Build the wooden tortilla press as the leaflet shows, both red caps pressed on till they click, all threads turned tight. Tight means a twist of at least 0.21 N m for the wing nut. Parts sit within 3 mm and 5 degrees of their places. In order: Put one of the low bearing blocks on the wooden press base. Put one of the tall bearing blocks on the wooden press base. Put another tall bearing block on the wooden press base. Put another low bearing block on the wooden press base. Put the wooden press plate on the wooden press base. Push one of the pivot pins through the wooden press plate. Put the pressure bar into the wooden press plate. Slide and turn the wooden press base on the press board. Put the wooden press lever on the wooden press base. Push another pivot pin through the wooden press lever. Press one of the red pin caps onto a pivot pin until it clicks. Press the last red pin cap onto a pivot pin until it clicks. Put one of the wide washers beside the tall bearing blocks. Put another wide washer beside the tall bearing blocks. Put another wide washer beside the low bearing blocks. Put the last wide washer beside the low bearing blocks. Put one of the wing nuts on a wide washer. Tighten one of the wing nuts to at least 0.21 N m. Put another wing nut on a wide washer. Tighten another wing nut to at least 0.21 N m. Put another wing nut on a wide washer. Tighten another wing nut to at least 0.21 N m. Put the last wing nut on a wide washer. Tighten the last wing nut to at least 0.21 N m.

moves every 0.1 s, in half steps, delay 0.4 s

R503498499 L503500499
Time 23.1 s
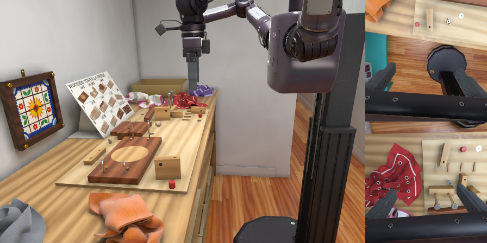C518 R508553633500600500490500400110e580468614 L506534432500600500510500600110e571456394

hold
R504498500
R509496505499502502500
R513494510499506502500
R517494514499508502500
R521494519498508503500
R525494521498508503500e519500507
R527496520498510503500e522498506
R531496522495512504500e526502508 L502498497
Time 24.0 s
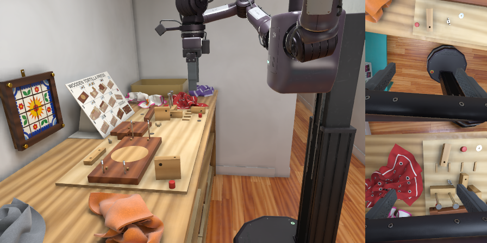C518 R509552634500600499489499401110e581468615 L506534432500600500510500600110e571456394

R534498524495514504500e531506511
R537502524494516506500e531510514
R539506520493516505500e535514516
R541512517491514504500e535520516
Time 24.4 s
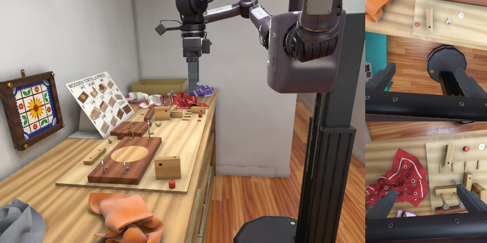C518 R513551638497600498483498401110e587469617 L506534432500600500510500600110e571456394

R539516513488514505500e535522516
R535522507487516506500e535526516
R533526498485514505500
R531532490484512504500
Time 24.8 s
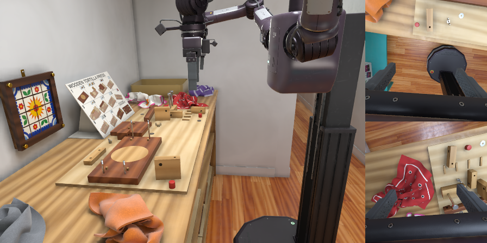C518 R521552644493599493471491405110e596471620 L506534431500600500510500600110e571456394

R524536482483512506500
R519540472481510505500
R510542462479506504500
R502544453478504506500e511552513
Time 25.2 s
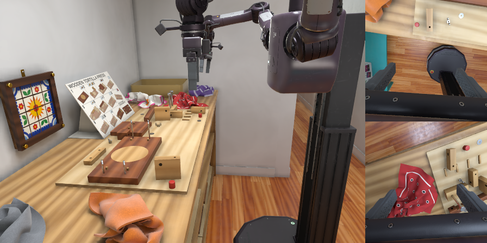C518 R528557646487598484461480410110e605477624 L506534432500600500510500600110e571456394

R493544440476502505500e508560514
R484540431476498505500e497562512
R478536423479496504500e490562510
R472530412479492504500e482560508
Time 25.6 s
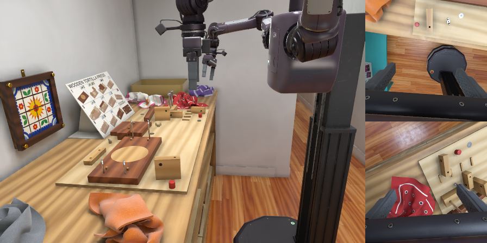C518 R532566641482594471456466417110e611487627 L506534432500600500510500600110e571456394

R466522407479488504500e471556506
R462518402482486503500e467554504
R459510398484484504500e461546503
R462504397486482504500e452540500
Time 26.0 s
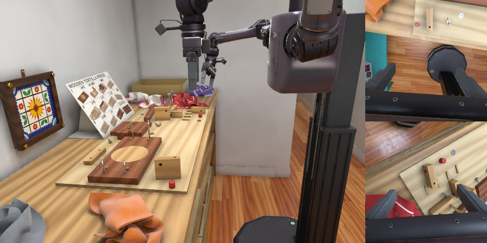C518 R529575629479588457457452423110e611500630 L506534432500600500510500600110e571456394

R463498400492480502500e445530496
R471500410496482500500e445516496
R473498422500484500500e446506494
R478498430503484499500e445506491
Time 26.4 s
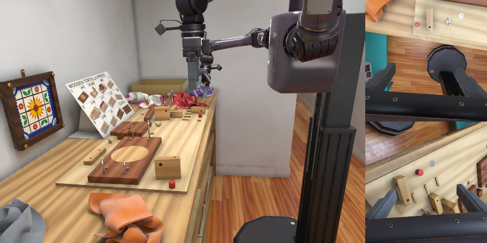C518 R520580606482579441467439428110e605510630 L506534432500600500509500600110e571456394

R482500439506484497500e439498490
R485500450511484497500e442486488
R486496460514486499500e450482487
R488496468516486500500e452472486
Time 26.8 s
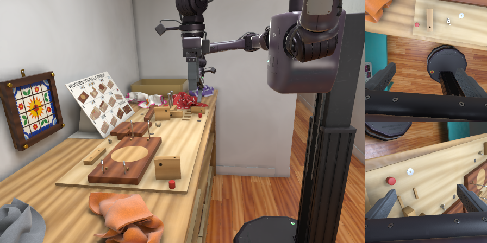C518 R513581589489576436476436427110e594514629 L506534431500600500510500600110e571456394

R491496476517488498500e452466486
R492492486519490499500e459466483
R493492496522492499500e462464485
R492494507523494500500e464460482
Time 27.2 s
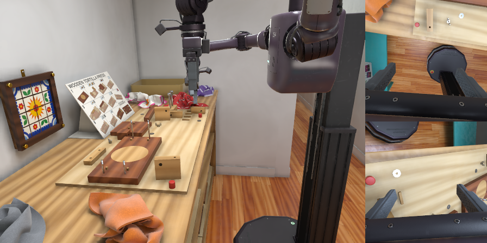C518 R508581575499581442485442420110e582512627 L506534431500600500510500600110e571456394

R491492516524496502500e472458481
R492490521524496502500e476454482
R494488527522498501500e479456481
R494486531522500501500e484460484
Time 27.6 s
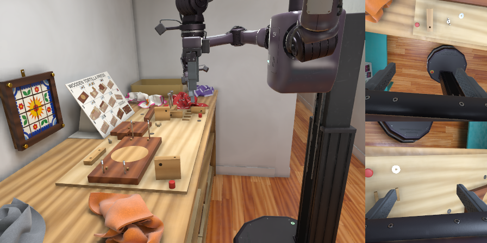C518 R506580572504588452491453412110e574504624 L506534431500600500510500600110e571456394

R494484534522502501500e485460482
R494484534521502503500e490464485
R494482534519502504500e493464484
R497482533517502503500e493468484
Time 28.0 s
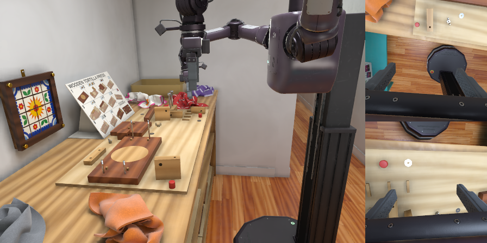C518 R504578577505595471494471405110e570495621 L506534431500600500510500600110e572456394

R498482531515502502500e495470485
R500484528513502501500e495476488
R498486524512502503500e497478489
R500488521510502503500e496484491
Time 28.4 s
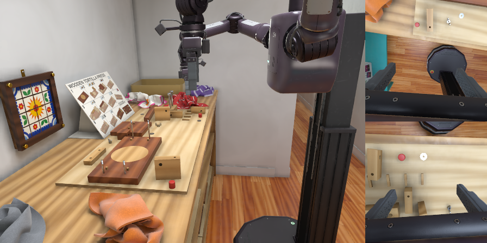C518 R502575583503599484493484401110e569487618 L506534431500600500510500600110e571456394

R501488514508502502500e497490494
R501492510504502500500e495492493
R501496505e494496494
Re496496495
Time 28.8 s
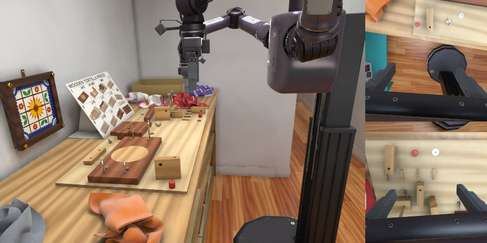C518 R501572590501600495492495400110e569481616 L506534431500600500510500600110e572456394

hold
R503498499
hold
R503498499502500501500
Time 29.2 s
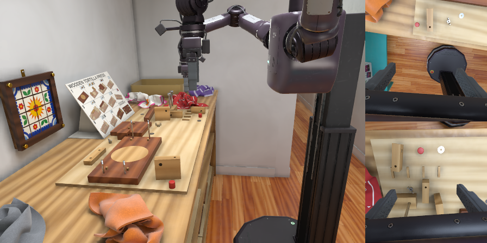C518 R501570593500600500491500400110e569479615 L506534431500600500510500600110e572456394

R503498499502500501460
R507506504500502500460
R514520515500506500460
R526540531500512500500e516536525
R536556546500516500460e526554536
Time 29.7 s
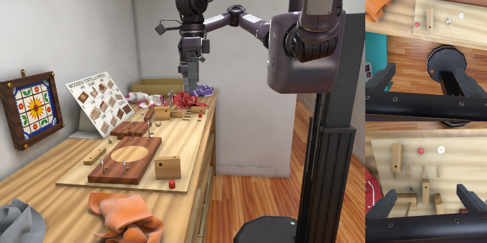C518 R501570593500600500491500400110e569479615 L506534431500600500510500600110e572456394

R542566555500518500460e535560536
R544568555500520500472e539554532
R541562549502518501500e536548525
R534552541502514501500e525540517
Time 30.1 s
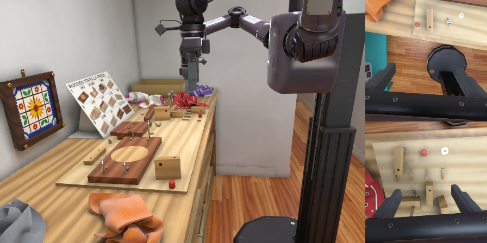C518 R504574597500600500486500401083e571483618 L506534431500600500510500600110e572456394

R525538528500510500500
R515522518500508500500
R508510509
hold
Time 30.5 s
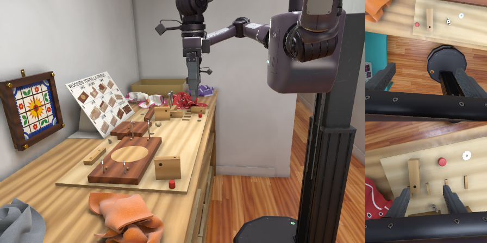C518 R512589608500600500472500404053e580495625 L506534432500600500510500600110e572456394

hold
hold
hold
hold
